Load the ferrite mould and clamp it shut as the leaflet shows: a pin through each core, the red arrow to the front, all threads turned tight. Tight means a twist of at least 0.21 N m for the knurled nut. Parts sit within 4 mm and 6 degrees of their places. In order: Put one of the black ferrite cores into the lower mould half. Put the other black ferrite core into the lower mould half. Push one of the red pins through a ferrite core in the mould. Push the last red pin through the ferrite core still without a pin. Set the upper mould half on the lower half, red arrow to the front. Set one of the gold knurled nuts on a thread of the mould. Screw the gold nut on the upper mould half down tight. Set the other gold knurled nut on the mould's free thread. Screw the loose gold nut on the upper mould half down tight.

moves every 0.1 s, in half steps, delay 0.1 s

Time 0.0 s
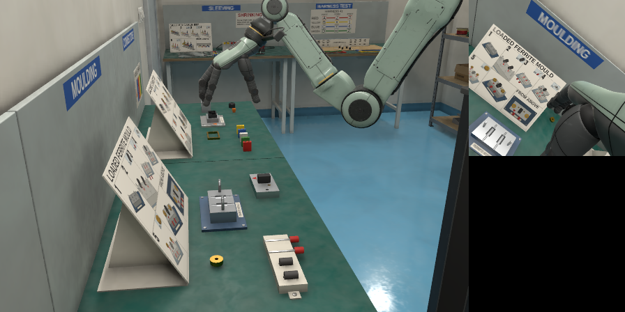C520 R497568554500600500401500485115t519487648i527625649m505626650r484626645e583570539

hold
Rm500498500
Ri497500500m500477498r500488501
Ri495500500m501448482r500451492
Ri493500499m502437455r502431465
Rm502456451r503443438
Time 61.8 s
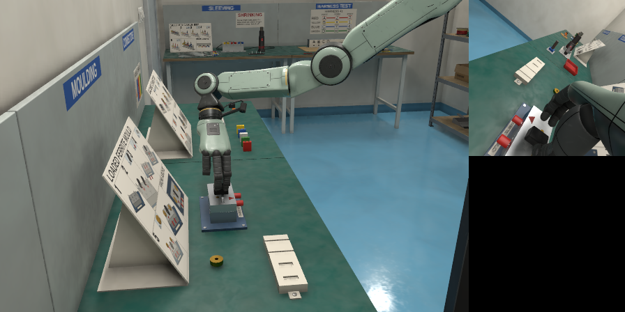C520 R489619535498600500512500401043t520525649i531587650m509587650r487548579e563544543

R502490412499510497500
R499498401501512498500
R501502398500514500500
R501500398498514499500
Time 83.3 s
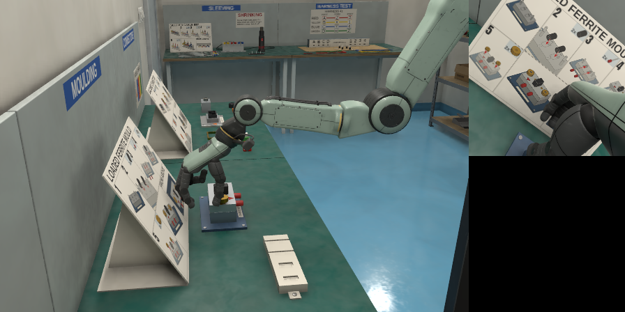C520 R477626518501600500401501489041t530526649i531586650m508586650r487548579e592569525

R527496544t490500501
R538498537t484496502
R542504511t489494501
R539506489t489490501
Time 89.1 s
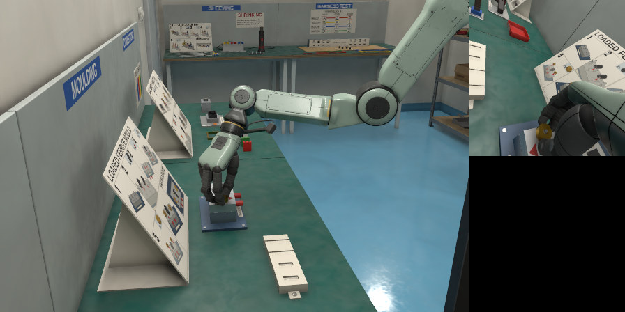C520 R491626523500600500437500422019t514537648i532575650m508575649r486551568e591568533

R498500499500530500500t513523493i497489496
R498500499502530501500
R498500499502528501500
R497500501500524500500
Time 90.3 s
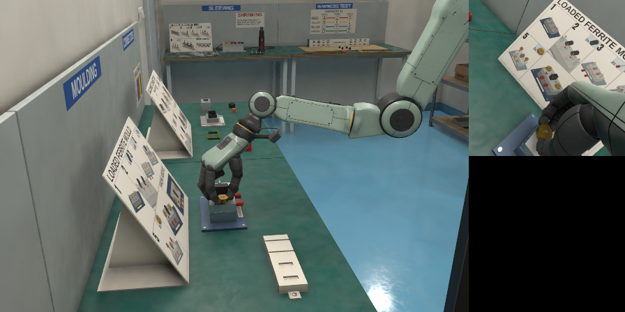C520 R491626522500600500407500463020t516536648i531574650m508576650r486552568e603573528

hold
hold
Rt507513497i498495498m500495498
Rt499500500i499500500m500500501
Ri500501500m500501500
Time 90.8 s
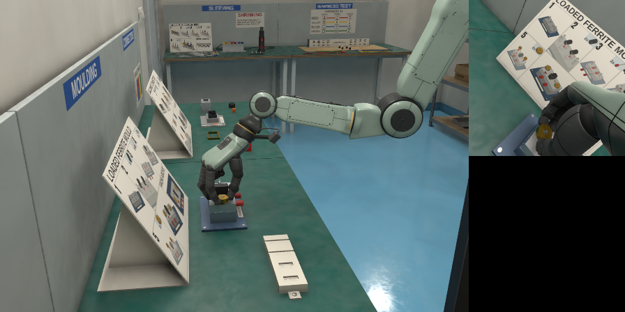C520 R491626522500600500407500464021t517535648i531574649m508576649r486552568e603573528

R499500502t501500500i500501500m500501500
R499500502500502500500t501500500i500501500m500501500
R500500500t501500500m500502500
Rt501496500i500505500m500505500r500500501
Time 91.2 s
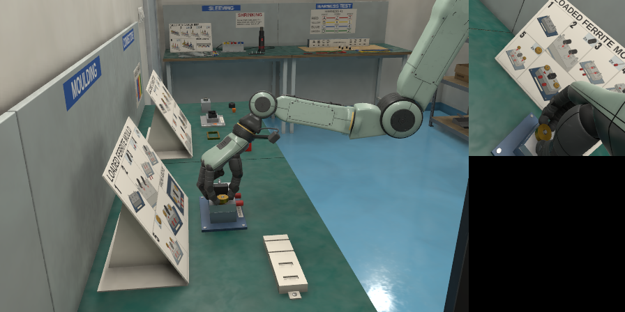C520 R491626522500600500406500465025t516533649i531576650m508577650r486552568e603573528

Rt502493500i499509500m500507500r500498505
Rt503494500r500499506
Rt502498500i500503500r500499506
Rr501499506
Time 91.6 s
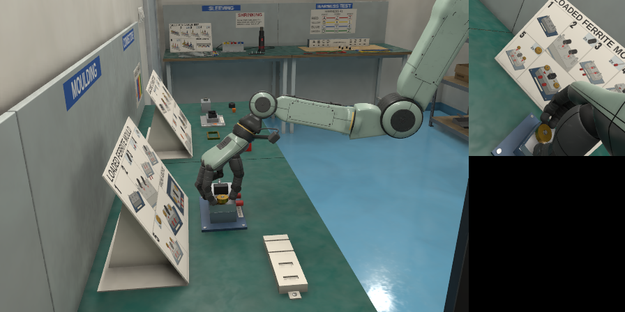C520 R491626522500600500406500465039t519526649i530585650m508584650r486551573e603573528

Rr501498505
hold
Rr500499502
hold
hold
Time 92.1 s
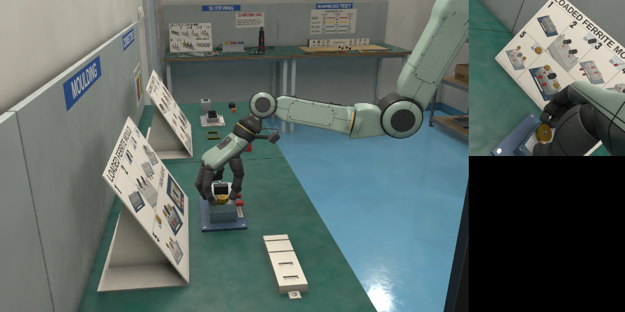C520 R491626522500600500406500465038t519527649i531584650m508584650r487548579e603573528

R500492500t501499500i500502500m501503500
R502480501
R502466501
R504456500t500499500
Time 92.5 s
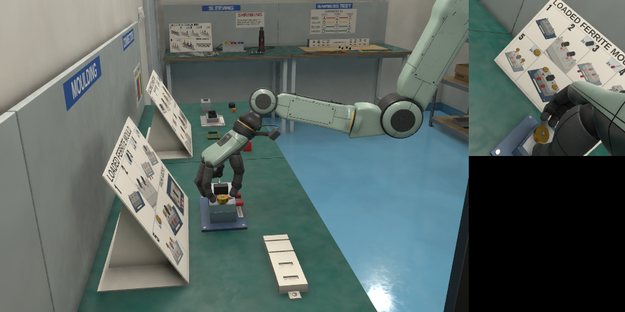C520 R491623522500600500406500465041t520526649i531586650m508587650r487548580e603573528

R511456502
R518464501
R516476500
R511486502
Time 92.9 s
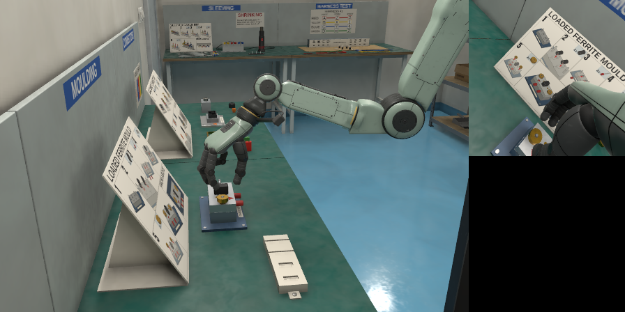C520 R494614523500600500406500465042t520526649i531586650m509587650r487548580e604574528

hold
hold
hold
hold
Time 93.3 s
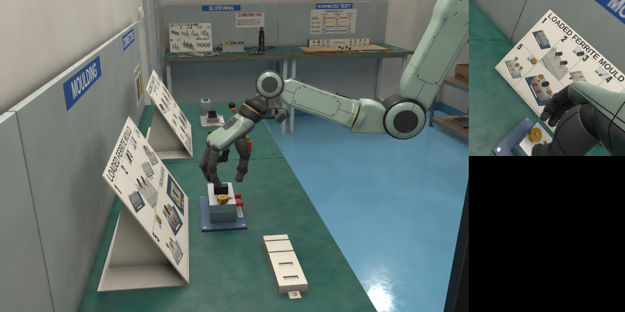C520 R495613523500600500406500465042t520526649i531586650m509587650r487548580e605574528

B501500499
B505500493
R500500500 B514500482
B525499470
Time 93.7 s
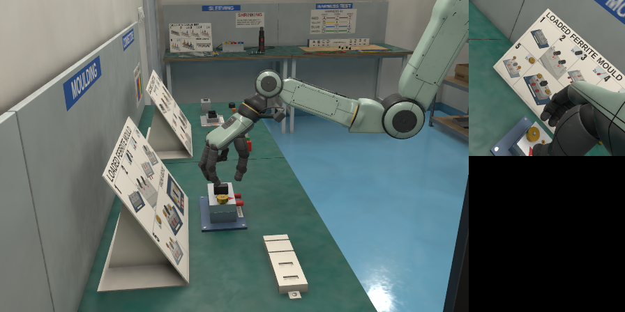C520 R494613525500600500406500466042t520526649i531586650m509587650r487548580e604574528

R495504501 B534499459
R493504503 B541498451
B545498445
B547498443
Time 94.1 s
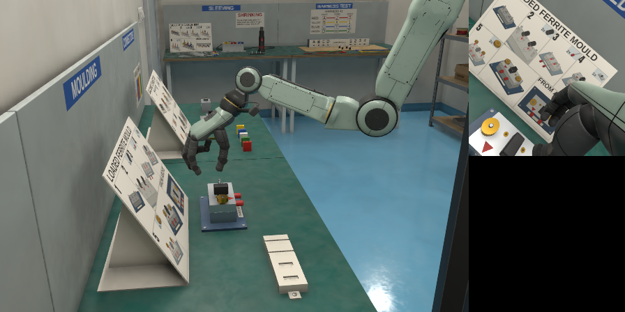C520 R479613546500600500402500480042t520526649i531586650m509587650r487548580e591574533

R502500501 B547498443
B544498445
B539498452
B532499462
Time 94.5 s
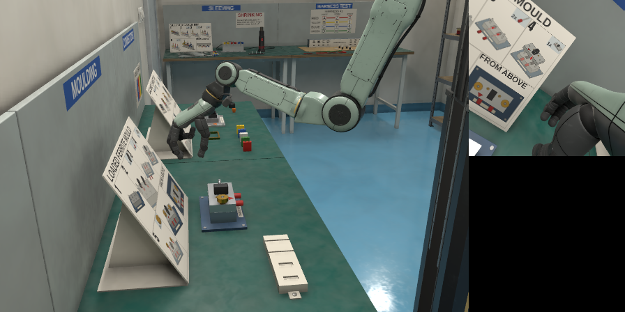C520 R464613575500600500400500496042t520526649i531586650m509587650r487548580e572574544

B522499474
B511499486
R503496495
hold
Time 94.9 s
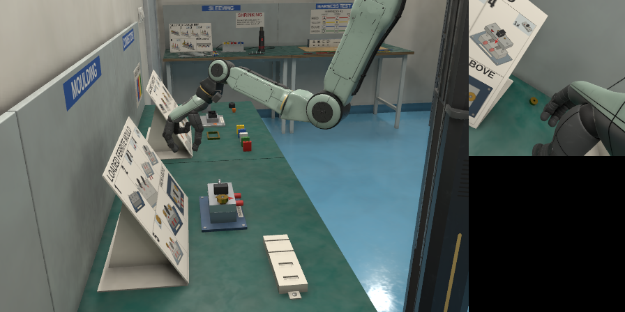C520 R460613587500600500400500503042t520526649i531586650m509587650r487548580e564574550

hold
hold
hold
R491504499 B500500500
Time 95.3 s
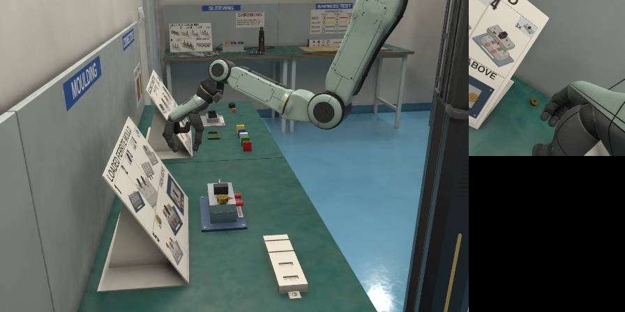C520 R460613587500600500400500503042t520526649i531586650m509587650r487548580e564574550

R481508496
R465514493
R450522491
R435528488
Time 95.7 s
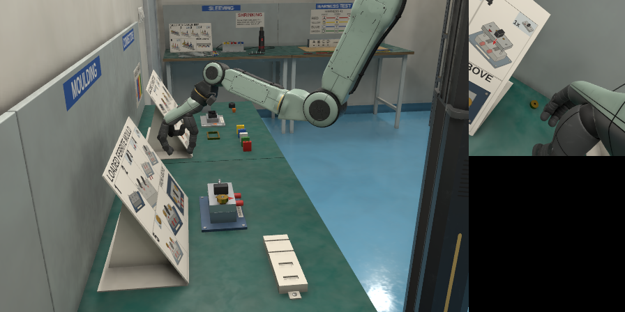C520 R454615586500600500400500503042t520526649i531586650m509587650r487548580e561573551

R428532487
R425532485
R425532485
R429530485
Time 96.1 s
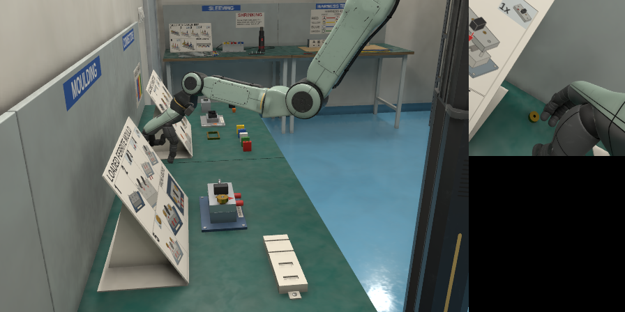C520 R438623583501600500400501503042t520526649i531586650m509587650r487548580e549568553

R436530490
R451528492
R465526493
R479520497
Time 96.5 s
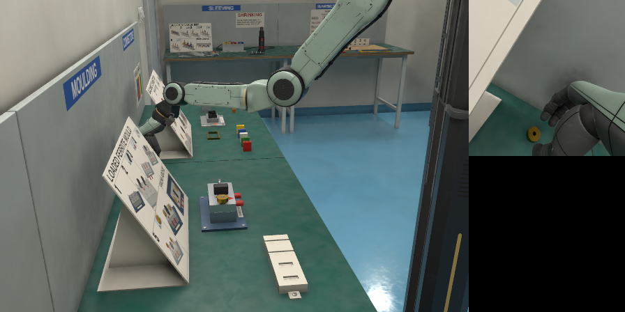C520 R426630581501600500400501503042t520526649i531586650m509587650r487548580e536559555

R488514500
R496506500
R498502499
hold
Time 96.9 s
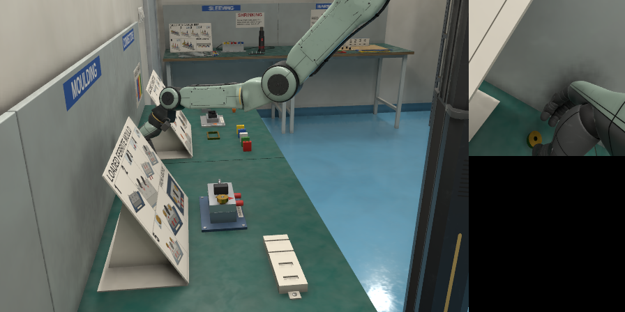C520 R423632580500600500400500503042t520526649i531586650m509587650r487548580e532556556

hold
R502506501
R502514501
R502522501
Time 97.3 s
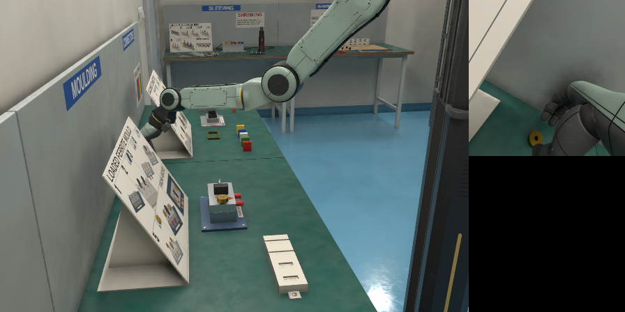C520 R423633580500600500400500503042t520526649i531586650m509587650r487548580e532557556

R500528500
R500528500
R500524500
R500518500
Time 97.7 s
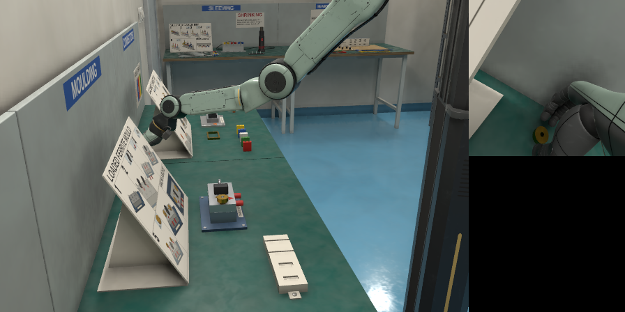C520 R423639581500600500400500503042t520526649i531586650m509587650r487548580e531555556

R500512500
R500506500
hold
hold
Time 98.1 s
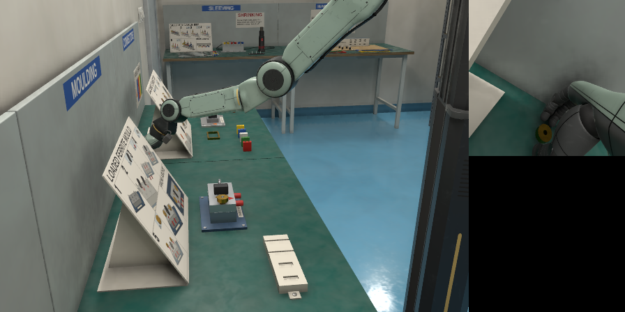C520 R423641581500600500400500503042t520525649i531586650m509587650r487548580e529554557

Rt500502500i500499500m500498500
Rt500505500i500496500m500495500
Rm500495500
Rt500504500i500496500m500495500
Rt500504500i500496500m500495500
Rt500504500i500496500m500495500
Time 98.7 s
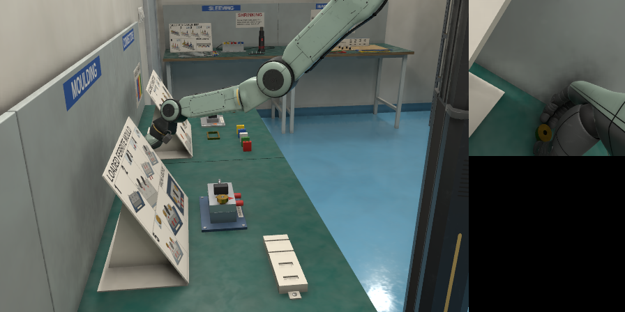C520 R423641581500600500400500503032t520530649i531582650m509582650r487548580e529554557

Rt500504500i500496500m500495500
Rt500499500i500496500m500495500
Ri500496500m500499500
Ri500496500
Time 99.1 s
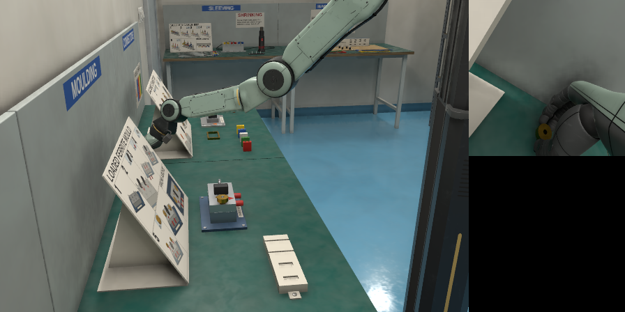C520 R423641581500600500400500503025t520533649i531577650m509576650r487548580e529554557

Ri500496500
R503500499t500505499i499499500m499497499
Rt500510498i499498499m499495498r500500497
Rt500508499r500500496
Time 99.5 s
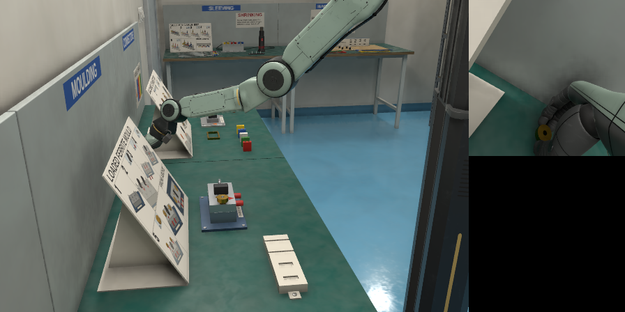C520 R423641580500600500400500503024t520531649i531574650m508575650r487548580e529554557

R500498500t501508499i500496499
R500490500t501509498m500495499r500500496
R502480501t501510497i499495498m500495498
R510468499500498500500t501511497i499494498m500493498r500500497
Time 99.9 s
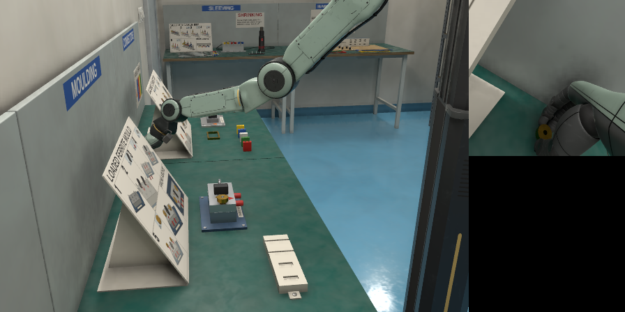C520 R424640580500600500400500503022t519533649i531575650m508575650r487548575e530554556

R519458500500496500500r500501497
R539458498500492500500t501512498i499494499m500493498r500501497
R552464494500488500500t501514497i499493498m500492497r500501497
R565468493498486499500t501516496i499492498r500501497
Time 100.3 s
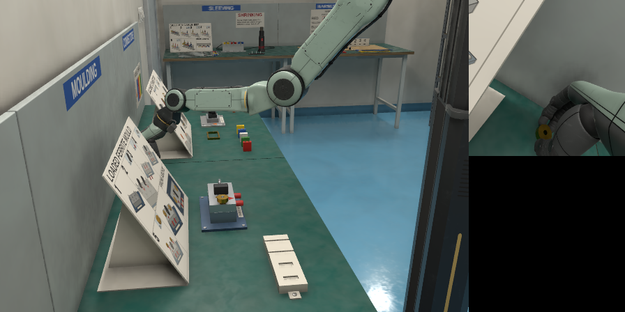C520 R428632580500600500400500500021t519534648i531574650m508574650r487549571e538561555

R576466494499482497500r500501498
R584464492499480497500m499492497r500502499
R588462490498480499500
R591464485498478499500
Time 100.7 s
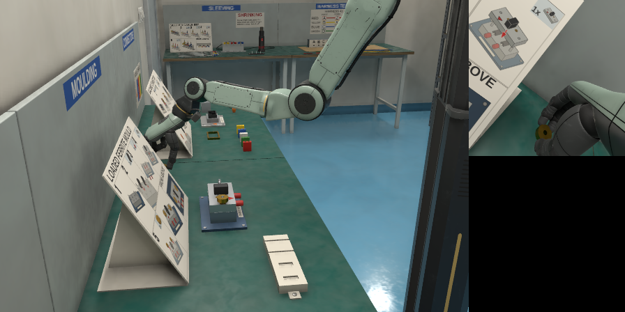C520 R445624578499600501401500487021t519534649i531574650m508574650r487551568e553569552

R590468475499474497500
R586474466499472497500
R582480454499468497500
R579486443498466496500
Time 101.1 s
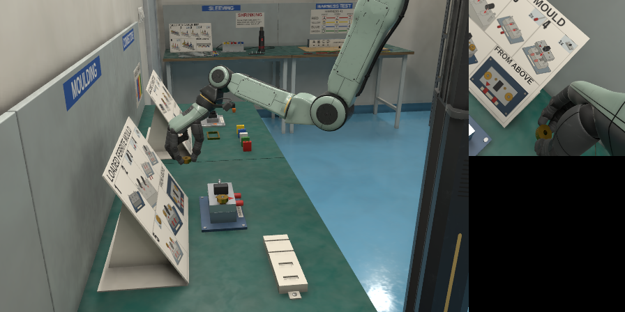C520 R464617573499600501405499469021t519534649i531574650m508574650r487552568e567575547

R573494434498464496500
R566498430499464497500
R559500433499468497500
R550506444498474496500
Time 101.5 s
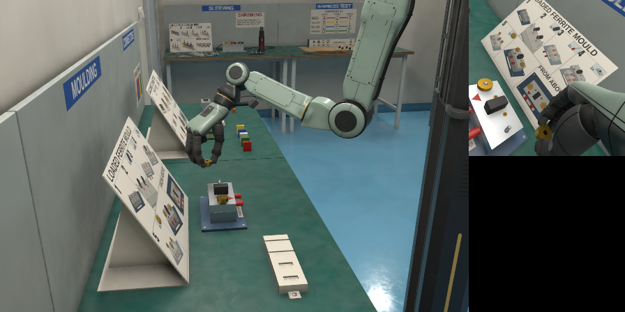C520 R480615559499600501416500446021t519534649i531574650m508574650r487552568e578578541

R532516463497482498500
R514522480498490499500
R507522492
R501514498498498499500
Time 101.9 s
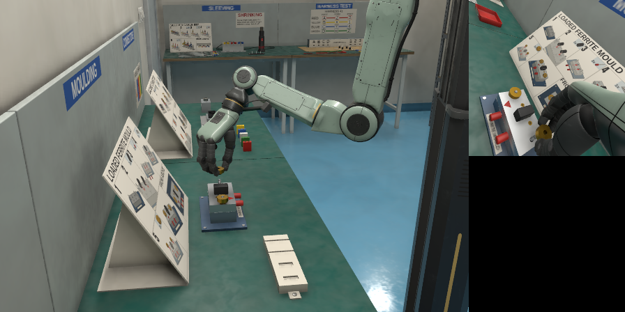C520 R488618550500600501425500434021t519534649i531574650m508574650r487552568e583579538

R500506500
hold
Rt503516496
hold
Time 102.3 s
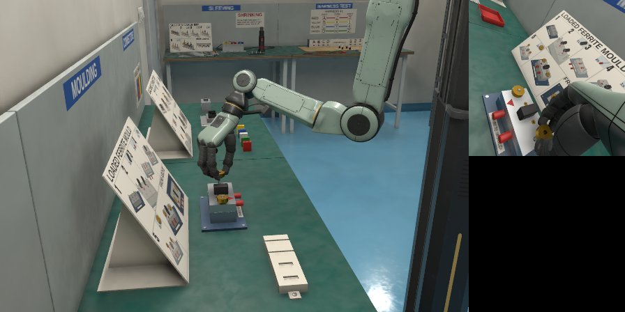C520 R488620550500600500425500434021t519534649i531574650m508574650r487552568e583579538

R500502500
R498508499
R498514499
R498514499
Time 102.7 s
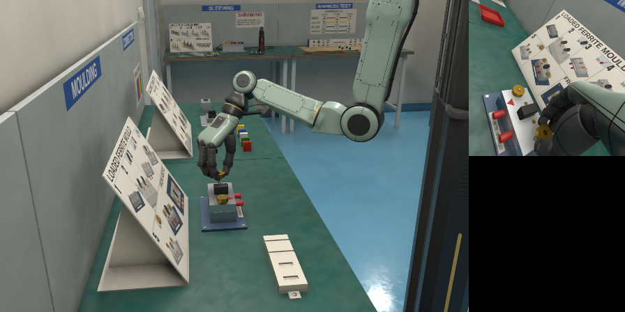C520 R488621550500600500425500434021t520534649i531574650m508573650r487552568e583579538

R500510500
R500506500
hold
hold
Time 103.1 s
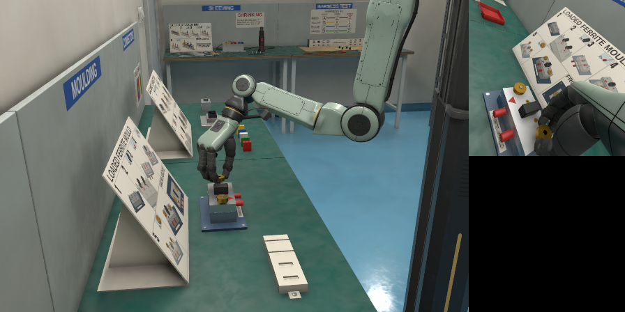C520 R488623550500600500425500434021t520534649i531574650m508573650r487552568e584579538

R500504500
R500512500502504501500
R500510500502518501500
R500502500500534500500
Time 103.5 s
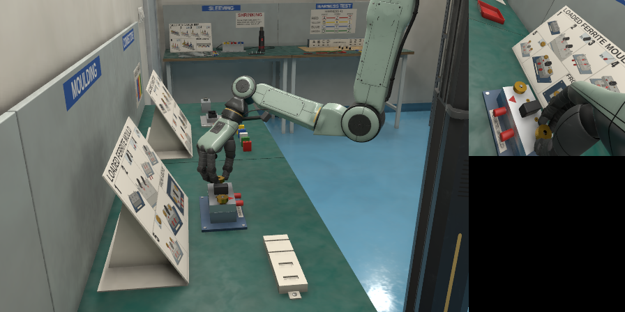C520 R488624550500600500424500435021t520534649i531574650m508573650r487552568e584579538

R500502500500546500500
R500502500500550500500
R500502500500550500500
R500502500502546501500
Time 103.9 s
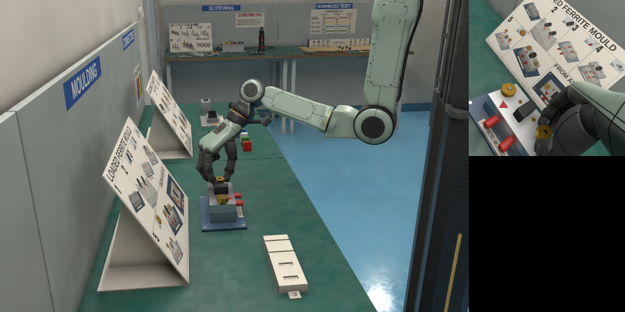C520 R488625550501600500408500462020t520534649i531573650m508573650r487552568e592580534

R500502500501534503500
R500502500499522502500
R500502500500510500500
hold
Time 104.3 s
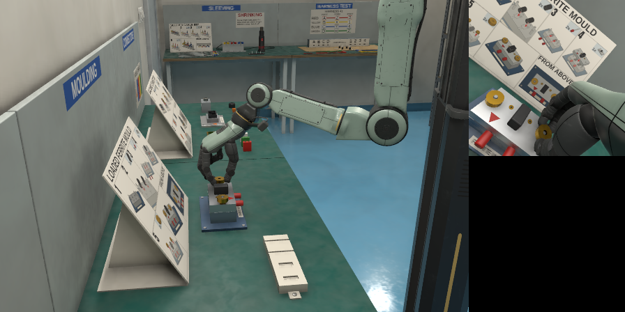C520 R488625550500600500401500488020t520534649i531573650m508573650r487552568e598580532

hold
Rt501508498i499496499m500496498
Rt500501500i500499500m500499500
Rt500499500i500501500m500501500
hold
Rt500499500i500501500m500501500
Ri500501500m500501500
Rt500495500i500506500m500506500r500500501
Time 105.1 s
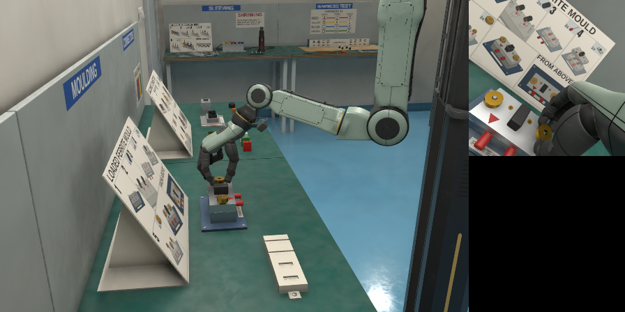C520 R488625550500600500401500489025t519531649i532575650m508575650r487552568e598580532

Rt500493500i500510500m500512500r500498505
Ri499509500r500499506
Rt500499500m500505500r500499506
Rr500499506
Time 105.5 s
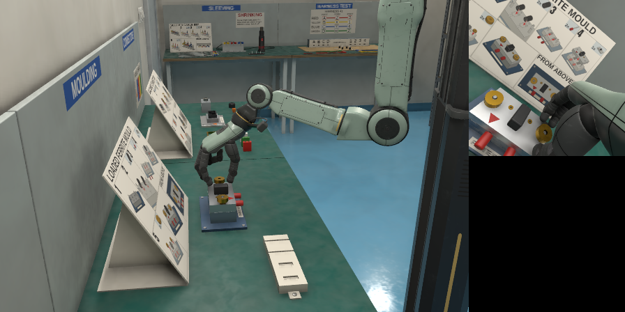C520 R488625550500600500401500488042t519525649i531585650m508586650r487550573e598580532

Rr500498505
R491500499
R476500497
R471500490r500500501
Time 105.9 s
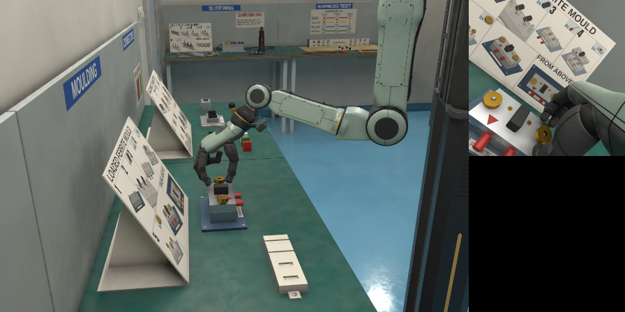C520 R486625550500600500401500489041t519526649i531586650m508586650r487548579e597580532

R478500478
R479500473t501508499
R470500477t503513499
R457500490t502517498
